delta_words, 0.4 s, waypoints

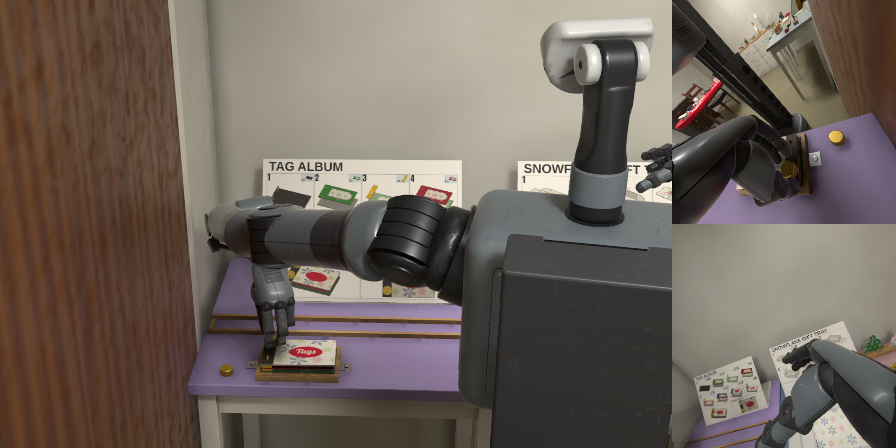R 497 574 1427, -80 50 33, 39 1 92, 96, tips 17 -13 122, 29 106 123, 6 107 125, -18 107 121. L -136 931 1532, -2 100 1, -37 -2 93, 30, tips 17 -24 123, 26 -70 125, 6 -70 124, -13 -40 66. Base. Camera 1787, 0 42 91, 100 1 0

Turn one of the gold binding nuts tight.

R left 1 L right 0 cw 9 close 12t500494499i500504499m500504499r500500500 B500500500
